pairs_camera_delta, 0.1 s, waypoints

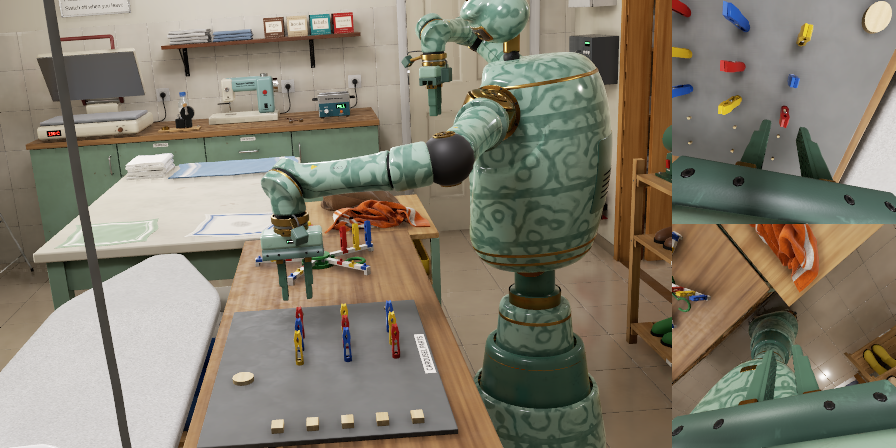R 268 -304 2046, 7 96 27, 44 -27 86, 21. L -72 128 1422, 8 96 26, -100 8 0, 33. Base. Camera 598, -7 -96 -27

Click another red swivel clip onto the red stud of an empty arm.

R: position x=+0 y=+0 z=+1 rotation rx=+0.0 ry=-0.6 rz=+0.4 | L: position x=+1 y=+7 z=+0 rotation rx=-0.3 ry=-0.1 rz=+0.3 | base forward=+0 left=+0 turn_left=+0.0
